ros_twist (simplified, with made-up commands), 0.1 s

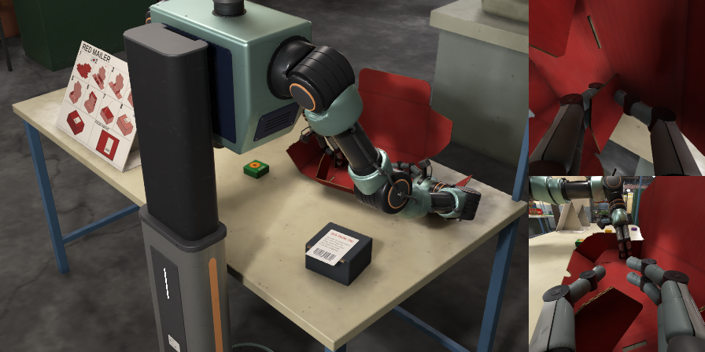R 498 -88 84, 0 100 -8, 100 0 9, 27, tips 0 -24 146, 12 21 146, -12 21 147. L 534 125 26, 22 -48 -85, 11 88 -46, 0, tips 0 4 142, 12 -9 148, -12 -8 146. Base. Camera -774 -1049 1048, 56 64 -52, 75 -66 -3

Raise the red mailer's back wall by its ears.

right_twist: {linear: {x: -0.001, y: -0.010, z: 0.018}, angular: {x: 0.00, y: 0.13, z: 0.00}}
right_gripper: {position: 0.031}
right_thumb: {thumb_x: 0.000, thumb_y: 0.015, thumb_z: 0.010}
right_index: {index_x: 0.000, index_y: 0.000, index_z: 0.000}
right_middle: {middle_x: 0.000, middle_y: 0.000, middle_z: 0.000}
left_twist: {linear: {x: 0.000, y: 0.000, z: 0.000}, angular: {x: 0.00, y: 0.00, z: 0.00}}
left_gripper: {position: 0.000}
left_thumb: {thumb_x: 0.000, thumb_y: 0.000, thumb_z: 0.000}
left_index: {index_x: 0.000, index_y: 0.000, index_z: 0.000}
left_middle: {middle_x: 0.000, middle_y: 0.000, middle_z: 0.000}
cmd_vel: {linear: {x: 0.000, y: 0.000}, angular: {z: 0.00}}
